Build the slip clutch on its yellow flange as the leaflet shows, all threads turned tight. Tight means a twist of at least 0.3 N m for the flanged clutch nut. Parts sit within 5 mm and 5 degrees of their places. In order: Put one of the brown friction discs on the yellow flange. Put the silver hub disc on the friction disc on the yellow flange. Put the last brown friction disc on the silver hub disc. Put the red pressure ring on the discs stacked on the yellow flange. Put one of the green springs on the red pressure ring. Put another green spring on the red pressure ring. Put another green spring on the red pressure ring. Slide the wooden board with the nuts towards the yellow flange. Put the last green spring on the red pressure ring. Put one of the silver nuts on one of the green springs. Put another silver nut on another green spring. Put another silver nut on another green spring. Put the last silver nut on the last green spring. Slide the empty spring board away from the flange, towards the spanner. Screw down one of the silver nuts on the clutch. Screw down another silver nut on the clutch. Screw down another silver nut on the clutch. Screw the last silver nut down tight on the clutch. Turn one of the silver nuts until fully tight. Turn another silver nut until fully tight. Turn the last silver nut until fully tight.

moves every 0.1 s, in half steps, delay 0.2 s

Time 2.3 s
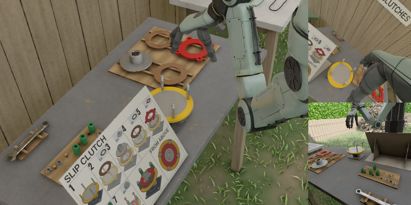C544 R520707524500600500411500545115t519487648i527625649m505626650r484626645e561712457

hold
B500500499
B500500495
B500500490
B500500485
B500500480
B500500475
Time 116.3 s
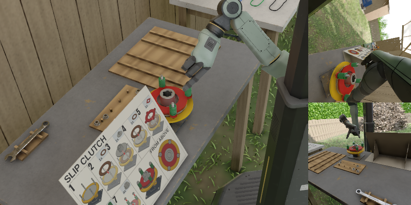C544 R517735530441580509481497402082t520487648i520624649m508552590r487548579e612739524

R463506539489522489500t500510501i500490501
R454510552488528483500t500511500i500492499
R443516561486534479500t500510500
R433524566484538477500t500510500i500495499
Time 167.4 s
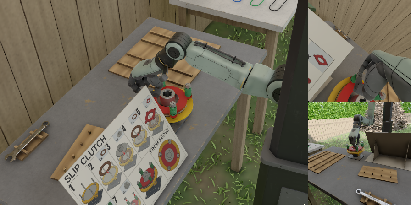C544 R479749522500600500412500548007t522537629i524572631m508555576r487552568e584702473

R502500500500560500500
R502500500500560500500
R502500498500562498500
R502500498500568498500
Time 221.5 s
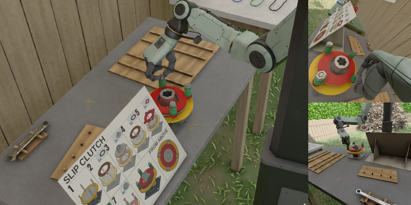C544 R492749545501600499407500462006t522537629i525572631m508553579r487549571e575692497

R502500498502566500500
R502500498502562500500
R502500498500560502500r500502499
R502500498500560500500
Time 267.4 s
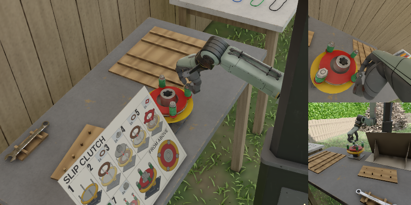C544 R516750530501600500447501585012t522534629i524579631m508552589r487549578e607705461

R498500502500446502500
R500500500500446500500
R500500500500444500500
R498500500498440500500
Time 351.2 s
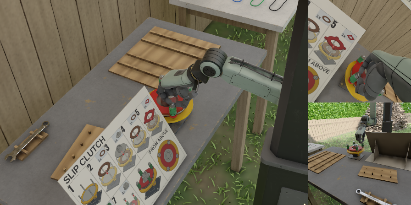C544 R502750509495600503417494556005t517538630i524569631m508554576r487551567e610705459

R497504492500492500500t506514493i502488494
R497504492500486500500t499500500i500499500
R497504492500484500500t500499500i500501500
R497504492500482500500t500499500
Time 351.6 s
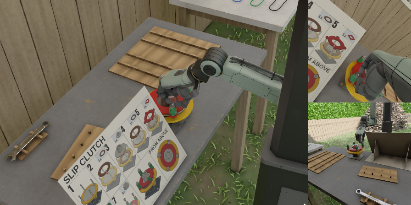C544 R502750509494600503415494552005t518538630i524569631m508554576r487551567e610705459

R500504496500484500500t501499500i500501500
R500502500500490500500t501498500i500501500
Rt501494500i499506499m500500501r500499501
R500502500500498500500t503491500i499511499m500499506r500498506
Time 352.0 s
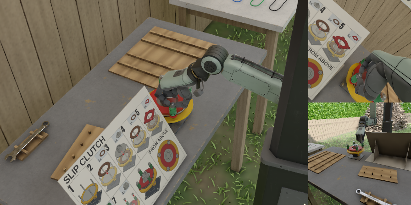C544 R501750508494600502409494541007t517537630i524571631m508554576r487551567e610705459

R500500500t504495499i499508499m500499507
Rt503501499m500500507r500499507
Rm500500507r500499507
Rt501503500i500499500m500500506r500499506
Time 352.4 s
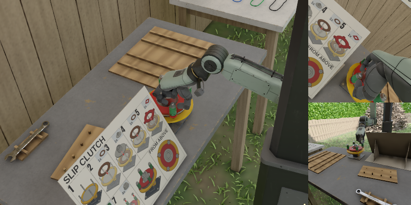C544 R501750508494600502409494540019t521529629i523580630m508553582r487549573e610705459

Rm500499505
R502500500
hold
hold
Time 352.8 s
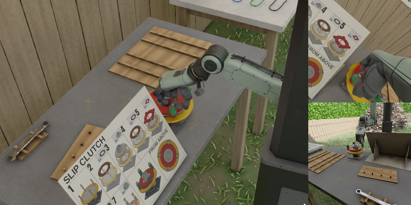C544 R501750508494600502409494540014t522533629i523580630m508552589r487548579e610705459

hold
R500476500
R498454504500498500500t500501500
R492462525500484498500t500502499i500498499
R488482549500468498500t500501500i500499500
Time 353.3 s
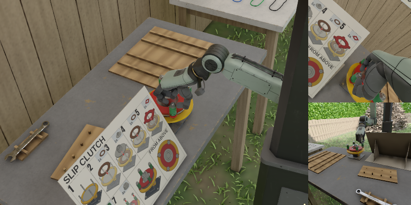C544 R501748508494600502409494540014t522533629i523580630m508552589r487548579e610705459

R484496566500460500500
R480504572500456500500i500501501
R478506574500452500500t500499500
R479506578500450500500
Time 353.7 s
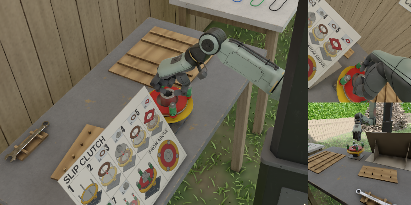C544 R499743517494600501402494521012t522534629i523579630m508552589r487548579e601705465

R481506578500450500500
R482506572500454500500
R483504562500462500500
R488502543500472500500
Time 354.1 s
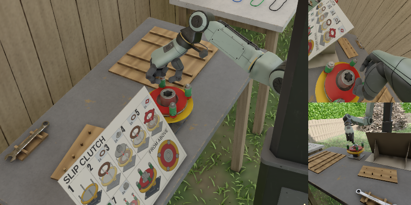C544 R495744534494600499402494483013t522534629i523579631m508552589r487548579e586700483

R494502527502482500500
R499500512502492500500
hold
hold
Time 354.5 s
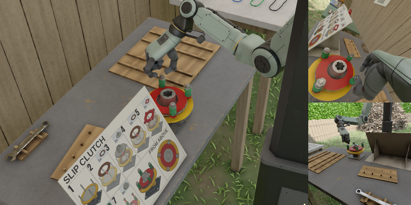C544 R492745544494600497408494461013t522533629i523579631m508552589r487548579e577693497

hold
R498510500500498500500
R498520500500496500500
R498522498
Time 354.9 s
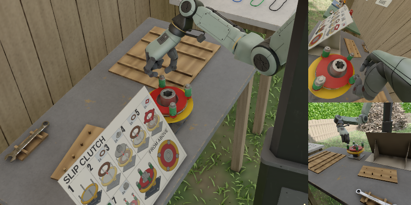C544 R492745545494600497409494460013t522533629i523579631m508552589r487548579e576693497

R500520498t500502500i500498500
R502512500t500505500i500495500
hold
Ri501495500
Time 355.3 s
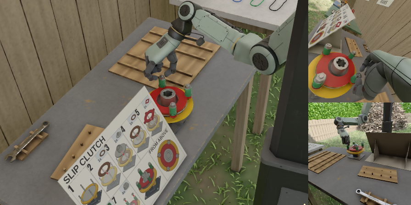C544 R492750545495600497409494458013t522534629i523579631m508552589r487548579e576693498

Rt500498500i501495500
Ri501495500
Rt500502498i500496498
R500500500t502514494i502488493m500500497r500500498
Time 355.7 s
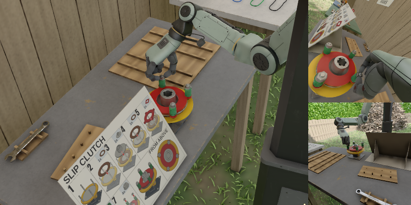C544 R492750545494600497409494458007t522537629i524573631m508552589r487548579e576693498

Rt503523489i504481487m500500496r500500496
Rt503526486i505477484
R500500500500502500500t503526486i505475484m500500496r500500496
R500500500500520500500m500500496r500500497
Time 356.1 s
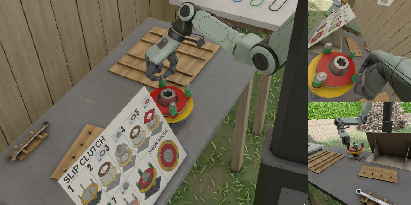C544 R492750545495600497409494458006t522537629i524572631m508552587r487548577e576693498

R502500500500536500500i505475484m500500496r500500497
R502500500500538500500m500500496r500501497
R502500502500536500500
R502500502500534500500i505475483m500500496r500501497
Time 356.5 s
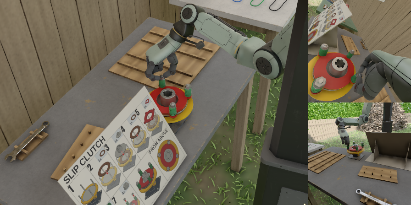C544 R492750545494600498404494471005t521538629i525571631m508552582r487548573e579695494

R502500502500532500500
R500500502500532500500t505525485m500501497r500501497
R502500502500532500500
R502500502500532500500
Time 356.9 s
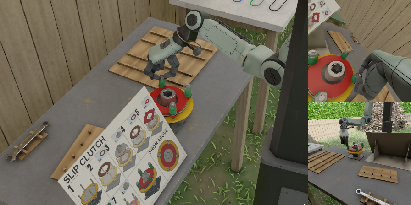C544 R492750545494600500400494497005t521538629i524571631m508552578r487550570e583699487

R502500500500532500500m500501499r500502499
R502500500500532500500
R502500500500532498500
R502500500500532498500
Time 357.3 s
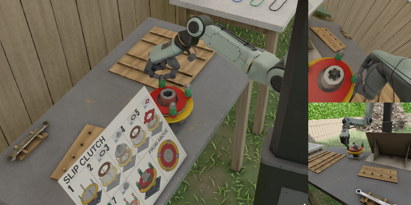C544 R492750545493600501403493521005t521538629i525571631m508553576r487551568e587701482

R502500500500530500500
R502500500500532500500
R502500500498532500500
R502500500500532500500
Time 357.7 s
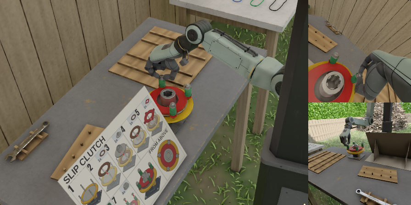C544 R492750545494600503410493544005t519539629i525571631m508554575r487552567e589702477

R502500498500532498500
R500500498500532498500
R500500498500530498500
R500500496500524500500t509525485
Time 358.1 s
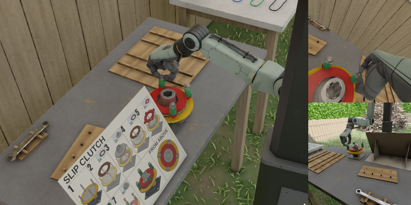C544 R493750545495600504424493565004t519539629i525571631m508554575r487552567e589703475

R500500496500516500500
R500500496500508498500
hold
hold
